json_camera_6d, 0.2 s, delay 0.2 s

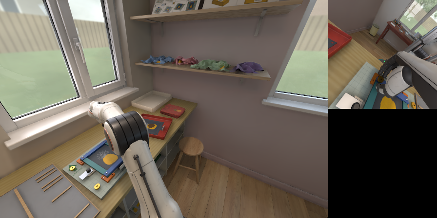R -221 247 763, 0 88 48, 90 21 -39, 30, tips 21 41 176, 33 93 178, 9 92 178, -14 58 90, -31 56 82. Base. Camera 1452, 0 -87 -49
{"arm": {"position": [-0.221, 0.247, 0.763], "rotation": [0.440, -0.436, 0.785, 0.898, 0.210, -0.387], "gripper": 0.030, "thumb": [0.021, 0.041, 0.176], "index": [0.033, 0.093, 0.178], "middle": [0.009, 0.092, 0.178], "ring": [-0.014, 0.058, 0.090], "little": [-0.031, 0.056, 0.082]}, "base": [0.000, 0.000, 0.000]}

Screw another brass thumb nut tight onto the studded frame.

{"arm": {"position": [-0.222, 0.225, 0.751], "rotation": [0.408, -0.443, 0.798, 0.913, 0.194, -0.359], "gripper": 0.030, "thumb": [0.020, 0.040, 0.177], "index": [0.033, 0.093, 0.178], "middle": [0.009, 0.092, 0.178], "ring": [-0.014, 0.057, 0.093], "little": [-0.030, 0.056, 0.084]}, "base": [0.000, 0.000, 0.000]}
